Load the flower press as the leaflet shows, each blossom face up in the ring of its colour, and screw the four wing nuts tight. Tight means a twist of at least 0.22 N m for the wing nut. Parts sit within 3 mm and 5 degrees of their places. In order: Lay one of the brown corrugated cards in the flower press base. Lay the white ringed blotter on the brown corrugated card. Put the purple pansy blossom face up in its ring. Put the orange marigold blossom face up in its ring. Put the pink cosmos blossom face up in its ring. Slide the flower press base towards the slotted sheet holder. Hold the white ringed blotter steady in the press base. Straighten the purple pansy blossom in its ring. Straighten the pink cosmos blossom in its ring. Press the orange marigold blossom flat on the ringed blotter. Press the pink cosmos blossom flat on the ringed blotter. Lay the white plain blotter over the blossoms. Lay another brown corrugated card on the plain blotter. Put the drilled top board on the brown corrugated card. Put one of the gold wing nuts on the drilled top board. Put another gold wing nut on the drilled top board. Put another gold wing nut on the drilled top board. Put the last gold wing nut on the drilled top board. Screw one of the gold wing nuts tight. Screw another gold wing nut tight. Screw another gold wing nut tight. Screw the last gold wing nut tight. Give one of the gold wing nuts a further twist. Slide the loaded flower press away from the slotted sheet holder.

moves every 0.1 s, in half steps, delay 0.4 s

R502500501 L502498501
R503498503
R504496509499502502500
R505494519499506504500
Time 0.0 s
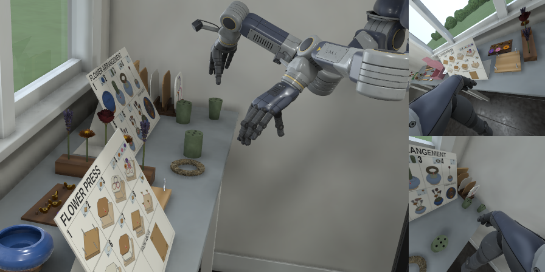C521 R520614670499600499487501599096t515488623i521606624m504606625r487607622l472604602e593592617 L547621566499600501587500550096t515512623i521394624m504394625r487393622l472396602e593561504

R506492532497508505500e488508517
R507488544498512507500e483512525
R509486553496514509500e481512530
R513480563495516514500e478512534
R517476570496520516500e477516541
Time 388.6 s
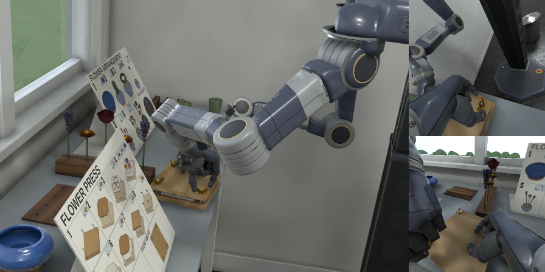C521 R506668607491582444401498513011t518529622i517567624m506544572r491540563l479539557e614639636 L514665579500600500421500439023t515479625i515426625m506456574r490460566l479461560e529603501

Rt497487503i498511503r499501499l500501499 Li501511500
Rt496487503i498512503m499500500r500502500l500501501 L500498500i500505500
Rm500500502r500501502l500500502 Lt500495500i500505500
Rt496489503i498512503m500500503r500500503l500500502 Lt500496500
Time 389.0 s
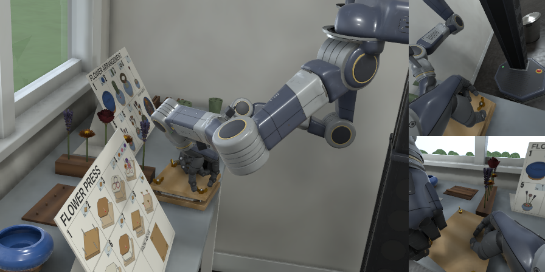C521 R506669607491582444401498512000t519538621i517558622m507544568r491540560l479539554e614639636 L514665579500600500421500439023t515479625i515426625m506456574r490460566l479461560e528603501

Rt496488503i498512503m500500503l500499502 Lt500491498i501510498r500500499l500500499
Rm500500503r500500502l500500502 Lt500498500i500501500r500499500l501500500
Ri498512503r500500502
Rm500500502l501500501 Lr500500501
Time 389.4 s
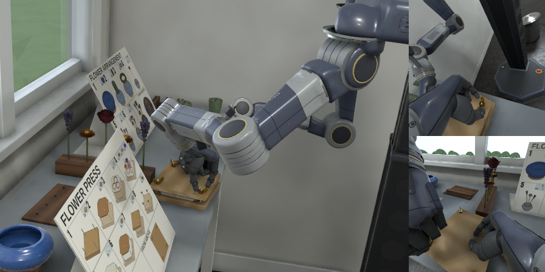C521 R506669606491582444401498512003t520534622i517559622m506544567r490541560l479540554e614639636 L514665579500600500421500439013t515473625i515434625m506456574r490460566l479461560e528603501

Rt495489502i498513503l501500501 L500502500
Rr500500501 L500504500
Rm500500501 L500504500
L501504502
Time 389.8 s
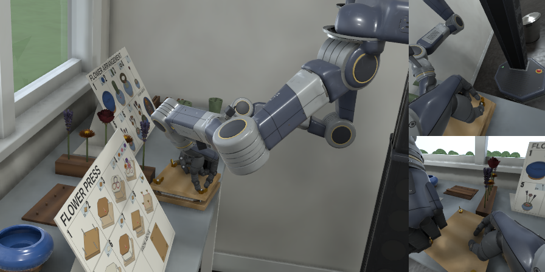C521 R506669607492582444401498512004t520533622i517559622m506544570r490541563l478540557e614639636 L514665579500600500421500439006t515468624i516439625m506456574r490460566l479461559e529603501

L501504502
L502504499
Rl500499501 L502504499
L500504500501504502500
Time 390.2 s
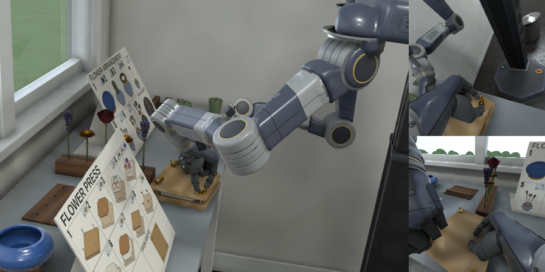C521 R507669606492582444401498512005t520532622i517560622m506544572r490541564l479540558e614639636 L514665579500600500421500439008t515469625i515438625m506456574r490460566l479461560e529603501

Rm500500501 L500502500499514503500
L500500500498524501500
L501500502501532502500
L501500502501538502500e475482526
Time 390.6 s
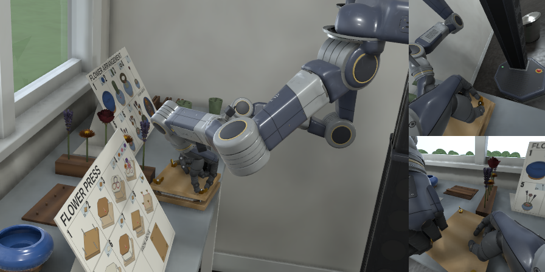C521 R506669606492582444401498512005t520532622i517560622m506544572r490541564l479539558e614639636 L514666579500600500421500439008t515469625i515438625m506456574r490460566l479461560e529603501

L500500500499538503500
L500500500497538504500
L502500499498540505500
L502500499500540504500t499500500
